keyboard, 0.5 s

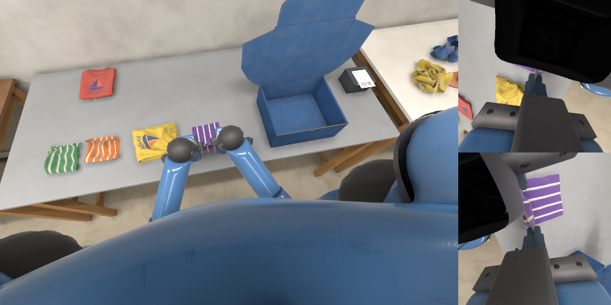R -41 689 349, -21 90 39, -15 -43 89, 3. L -134 691 323, 3 89 45, 21 43 -88, 3. Base. Camera 1594, 0 92 40, 100 0 0

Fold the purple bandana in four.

R> a10 r3 w51 k9 l2 L> a10 r5 w50 k9 e1 l2
